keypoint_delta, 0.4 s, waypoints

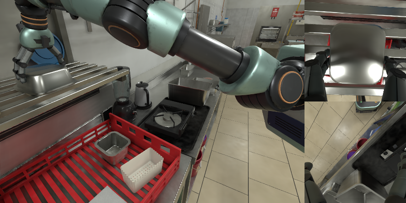R 550 439 1012, 0 100 0, -96 0 -28, 126, tips 0 -102 126, 12 102 129, -12 102 129. L -376 156 514, -29 95 16, 48 0 88, 123, tips 0 75 144, 12 -65 148, -12 -66 147. Camera 1628, 0 47 88, 100 0 0

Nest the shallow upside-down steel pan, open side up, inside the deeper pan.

R501501500500500501500500501t500499499i500500500m500500500 L502497500492499487508500515t500474507i500524501m500525501
